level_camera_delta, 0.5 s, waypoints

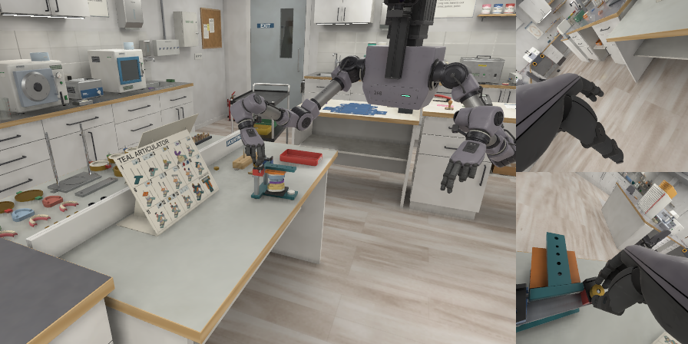R -5 484 1332, 0 100 -1, 49 -1 -87, 19, tips 14 29 124, 22 63 126, 5 64 125, -11 40 66, -27 38 59. L 620 436 999, 0 100 0, 76 0 65, 96, tips 15 10 124, 26 -103 125, 5 -104 125, -11 -40 66, -27 -37 59. Base. Camera 650, 0 37 93, 100 0 0

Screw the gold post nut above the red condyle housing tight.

R501501498499623500483t502507498i500498499m500496499r500501496l500500497 L500500500t500500500i500500500m500499500r500500500l500500500 B500500500
